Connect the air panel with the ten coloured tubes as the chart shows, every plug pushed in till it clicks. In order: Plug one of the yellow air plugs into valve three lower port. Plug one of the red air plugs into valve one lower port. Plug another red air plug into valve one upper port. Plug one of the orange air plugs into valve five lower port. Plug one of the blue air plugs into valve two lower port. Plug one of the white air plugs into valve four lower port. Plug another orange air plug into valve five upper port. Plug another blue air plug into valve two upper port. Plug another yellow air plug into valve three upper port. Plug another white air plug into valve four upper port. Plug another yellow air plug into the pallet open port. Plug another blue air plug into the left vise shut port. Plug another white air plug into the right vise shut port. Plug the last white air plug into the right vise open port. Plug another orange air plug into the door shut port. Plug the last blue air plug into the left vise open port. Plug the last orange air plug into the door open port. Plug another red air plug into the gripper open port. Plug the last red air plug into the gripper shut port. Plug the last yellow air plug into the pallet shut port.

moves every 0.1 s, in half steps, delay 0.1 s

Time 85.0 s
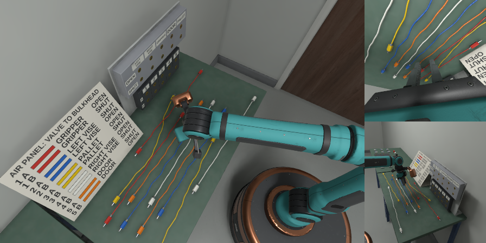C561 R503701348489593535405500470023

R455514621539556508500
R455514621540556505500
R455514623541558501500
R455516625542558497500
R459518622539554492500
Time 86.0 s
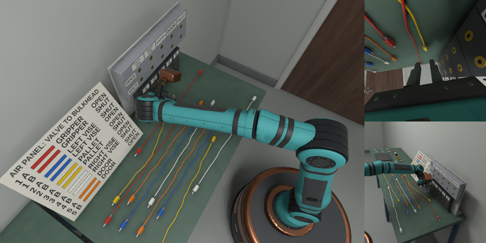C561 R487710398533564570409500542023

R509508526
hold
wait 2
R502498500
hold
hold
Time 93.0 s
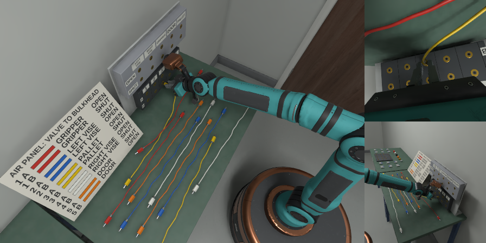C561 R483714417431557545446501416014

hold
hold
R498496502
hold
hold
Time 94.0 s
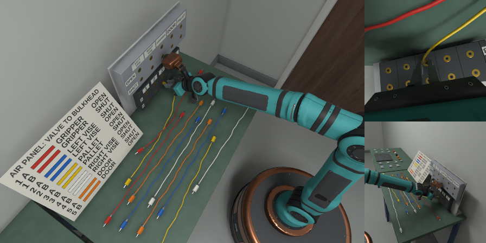C561 R482714418431556545446501416014

R481496512
hold
hold
R486496509
R491496504
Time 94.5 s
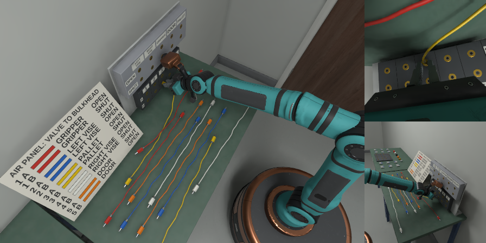C561 R481714419431558544446500416014

R493496503
hold
hold
R498496502502500502500
R500496500500500500500
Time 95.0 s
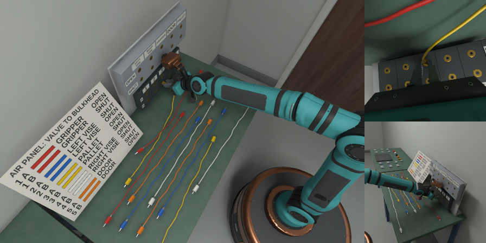C561 R481714419431557545446501416014

R502496500
R502496500500500500510
R502496500502500500509
hold
hold
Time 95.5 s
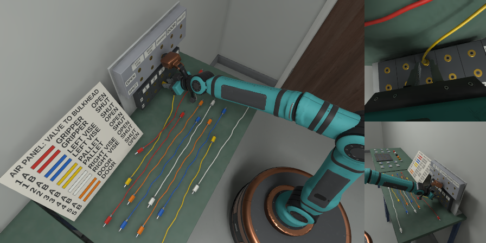C561 R481714419431557545446501416023

R502494498
R503482497500500502500
R508470493499502504500
R519464496500508502500
R529466498498516498500
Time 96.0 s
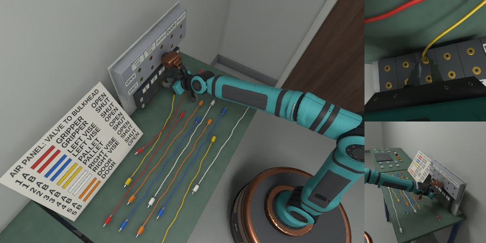C561 R482711418431556545445500416023

R534474505497524495500
R535482510495528495500
R536488514495532495500
R539490517495538495500
R545490520495546495500
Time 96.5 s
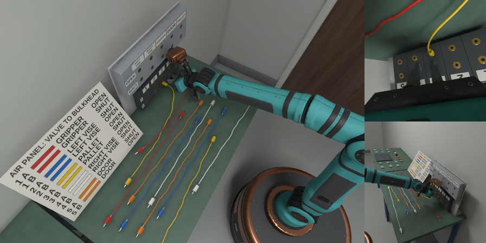C561 R489707420443560556430500429023

R548492523495552497500
R552492526495560497500
R553494528497566497500
R553496528497570497500
R552500526498570498500
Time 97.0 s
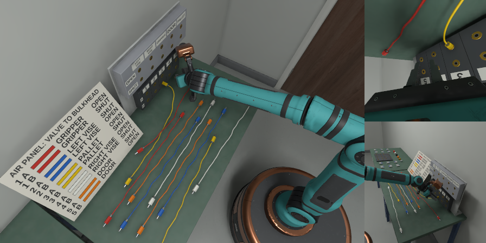C561 R501706426473564572406499466023

R550502525500570498500
R547502527500572498500
R545504526500572498500
R543506528500570498500
R543508530501564496500
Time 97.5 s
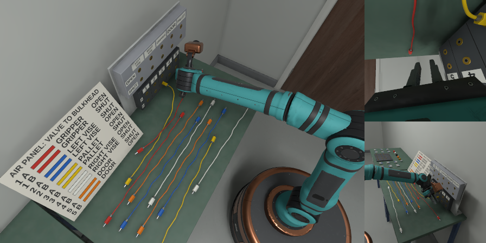C561 R511707432515564575402499521023

R542512534501558496500
R543518538501548496500
R541520539500536498500
R534520534
R522512523498510500500
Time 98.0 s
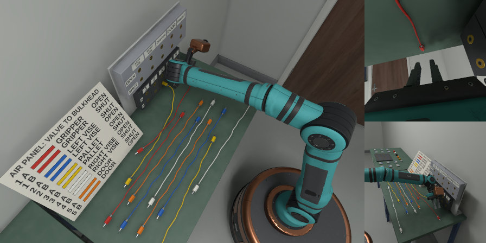C561 R520710441543563565417500556023

R512506511
hold
hold
hold
R505516505507496497500
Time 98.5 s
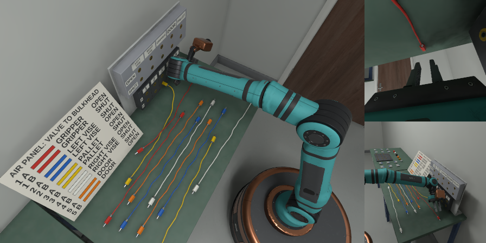C561 R522712443545563563419500558023

R510536512512494492500
R511550515514492491500
R510552512512492492500
R509544508
R505532503
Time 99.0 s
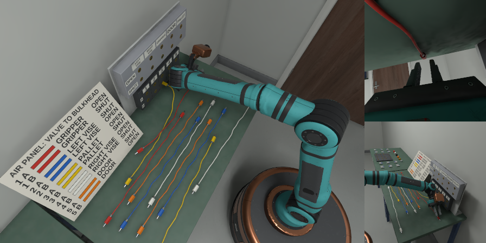C561 R524722446545555570416500554023

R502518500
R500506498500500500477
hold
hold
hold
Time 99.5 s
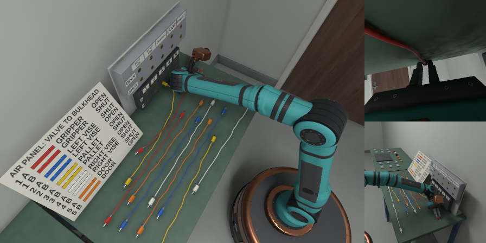C561 R524724446545555570416500554014

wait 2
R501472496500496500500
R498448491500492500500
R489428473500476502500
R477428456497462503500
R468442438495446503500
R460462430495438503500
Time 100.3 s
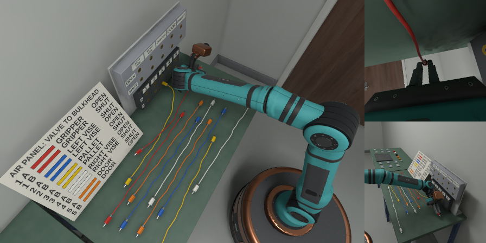C561 R521713441532556576408500539014

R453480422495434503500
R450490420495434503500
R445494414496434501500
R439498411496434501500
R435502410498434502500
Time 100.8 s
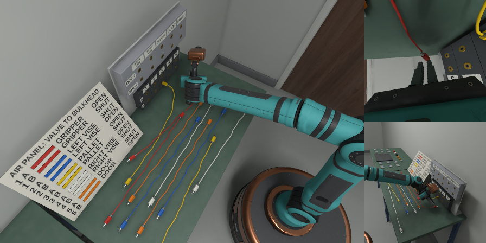C561 R510709423492559580401501489000

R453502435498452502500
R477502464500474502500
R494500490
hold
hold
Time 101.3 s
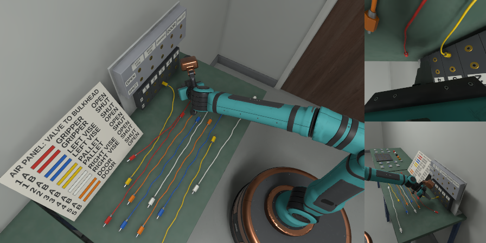C561 R502710412471559575407500463000

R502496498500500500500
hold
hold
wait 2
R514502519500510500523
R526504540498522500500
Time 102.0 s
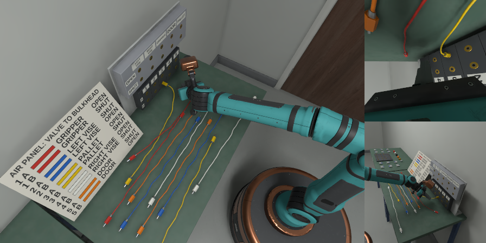C561 R502709412471559575407500463000

R537506563496532499500
R544506571496538499500
R543506567496536499500
R539506557496532499500
R528502543498524500500
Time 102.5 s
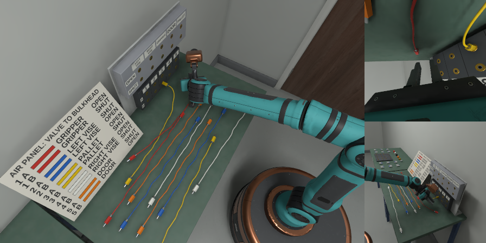C561 R511712427490562578401500488023

R520500529498516500500
R511498515500508500500
hold
R502498500
hold
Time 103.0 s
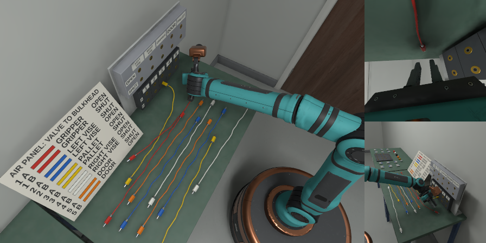C561 R514712432498563578400500497023

hold
R501516506506500499500
R499534512510500500500
R501550516515498499500
R501550516512498501500
R502542511510498500500
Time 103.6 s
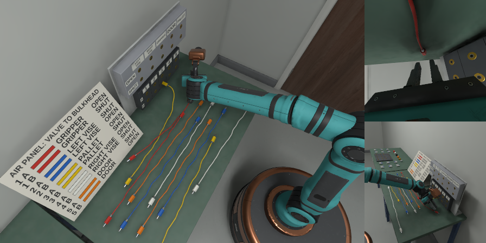C561 R514719434498558582400500497023

R501532504
hold
R500506498500500500477
hold
hold
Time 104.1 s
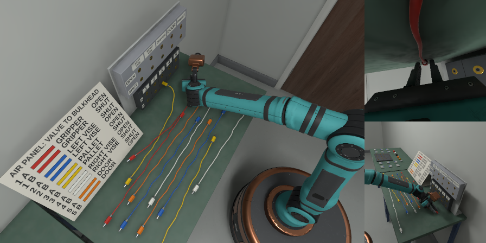C561 R514725435497555583400500496015

hold
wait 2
R501470496500498500500
R494444489500494502500
R481422463498480502500
R463424435498464502500
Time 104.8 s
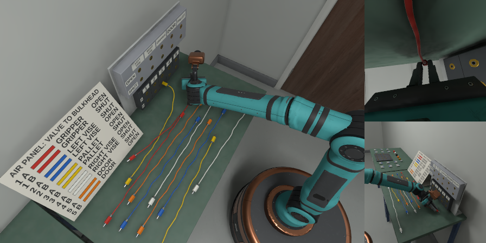C561 R512717433493556583400500492014

R447444405498446500500
R436468388496436499500
R426488378496430499500
R420498376498430502500
R418506378499432504500
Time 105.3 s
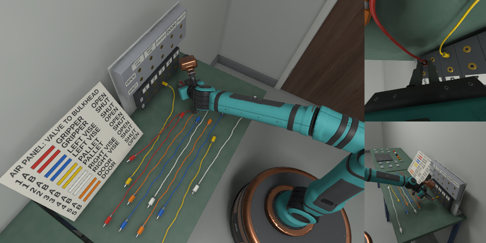C561 R497710409457557570415501447014

R417512384499436504500
R417514402501444504500
R420516425501454504500
R427518458501468504500
R436514482500480502500
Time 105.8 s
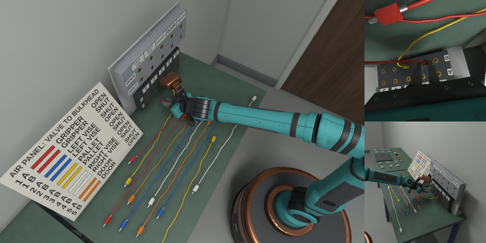C561 R478713389432556548443501418014

R451510500500488502500
R468506507
R486502507
hold
hold
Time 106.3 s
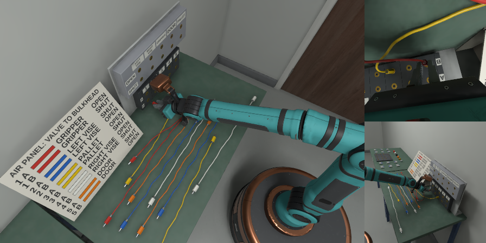C561 R471715389429555544447500415014

hold
R493498505
R483498511500502498500
R481498514
R483496511
R490496508
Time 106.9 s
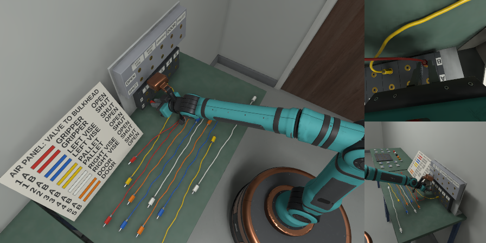C561 R468715391430556545447501416014

R493496505
hold
hold
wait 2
R495498505
R490498508
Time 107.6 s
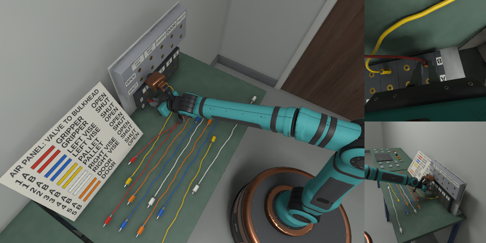C561 R467715392430556545446501416014

R486498509
R483498511
R481498512
R483498511
R483498511
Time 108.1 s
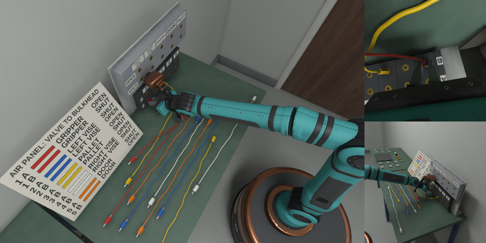C561 R465715393431557544446501416014

R485498511
R490498506
R495498503
R498498502
hold
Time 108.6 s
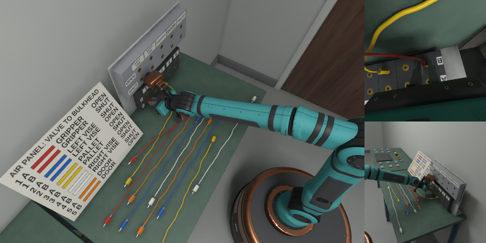C561 R465715393431557544446501416014

hold
R498498502
R500498500500500500510
R500498500500500500509
hold
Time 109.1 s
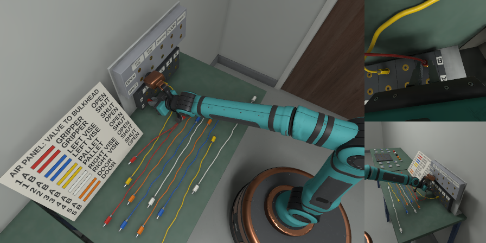C561 R465715393431557544446501416023

hold
R505492497
R507482495
R512468492500502502500
R521462486500510502500
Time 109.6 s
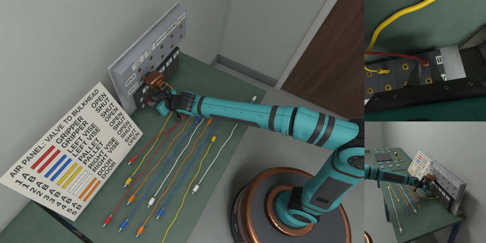C561 R466713392431556545446501416023

R529464480498522500500
R532474476497534495500
R531482478495544495500
R534488477495552495500
R538488474497560495500
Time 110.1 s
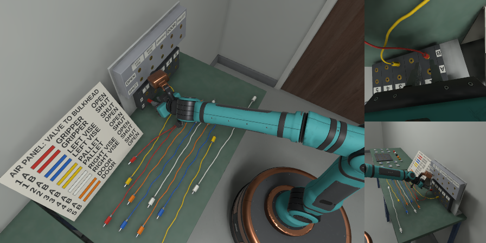C561 R472708388446560559426500433023

R541492470497566495500
R542494468497570497500
R540496468497572497500
R540498468497572497500
R539502470497570497500
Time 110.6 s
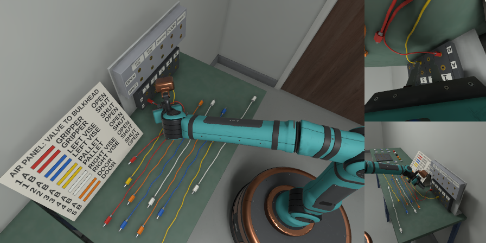C561 R481706381484562577402499480023

R541502470497570497500
R541502470498572498500
R543502472498572498500
R542506474498570498500
R543508479498566498500
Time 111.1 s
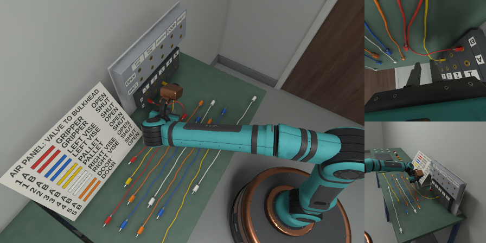C561 R490707374526563573406499535023

R544512487498560498500
R547516500498550498500
R546520512498536498500
R537520516498522498500
R527514516
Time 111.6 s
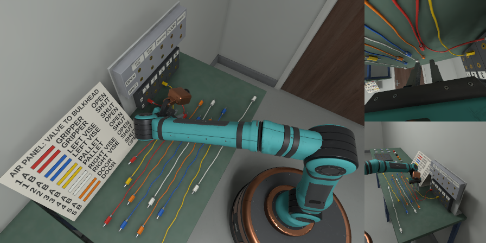C561 R499711374550563560424500565023

R514508509498504500500
hold
hold
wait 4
R503496503
hold
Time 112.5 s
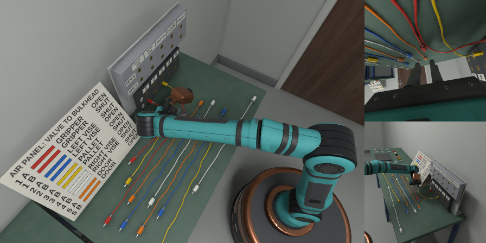C561 R501712376552563558425500566023

hold
hold
R509516506505496497500
R514536513510492494500
R515550517512490492500
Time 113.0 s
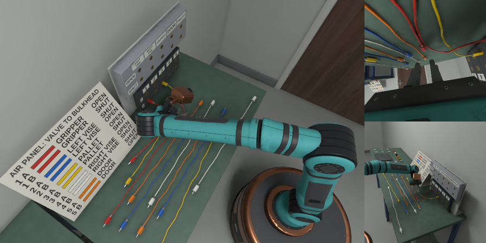C561 R502714376552561560424500565023

R513550515510490492500
R510540510
R507526506
R504512501
R502502500500500500477
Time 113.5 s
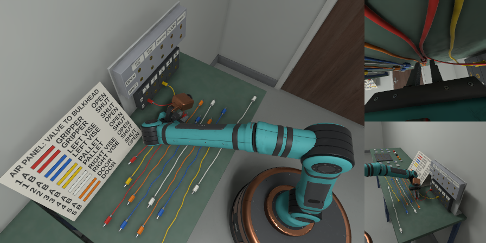C561 R503724379551556566421500561023

hold
hold
hold
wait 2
R502484498
R500470498
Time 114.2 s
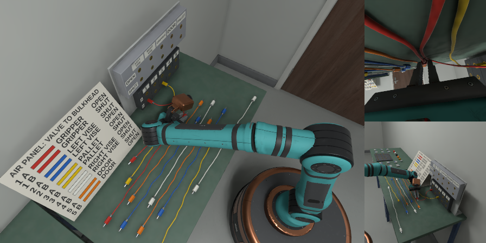C561 R503723379551555566421500561014

R501456496
R501456496
R500464498
R500476498
R502488500502500500500
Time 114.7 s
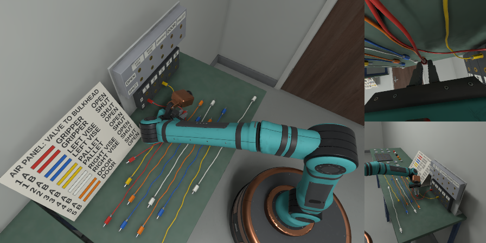C561 R503715378551556566421500561014

hold
hold
hold
hold
hold
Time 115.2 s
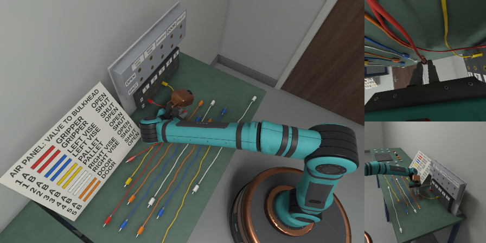C561 R503715378551555566421500561014

hold
R498486502498488500500
R491474502498474500500
R483466504498458502500
R478468506497446503500
